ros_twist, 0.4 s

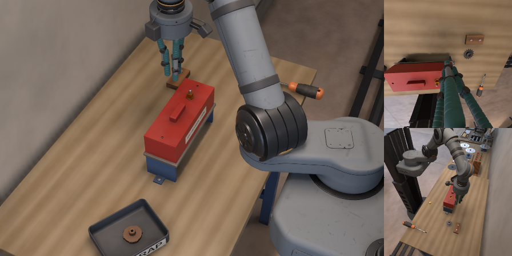R 534 -200 161, -1 0 -100, 66 -75 -1, 17. Base. Camera 70 694 1059, 28 -61 -74, -91 -42 0

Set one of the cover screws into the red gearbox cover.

twist: {linear: {x: 0.098, y: -0.153, z: -0.137}, angular: {x: 0.00, y: 0.00, z: 0.36}}
gripper: {position: 0.017}
cmd_vel: {linear: {x: 0.000, y: 0.000}, angular: {z: 0.000}}
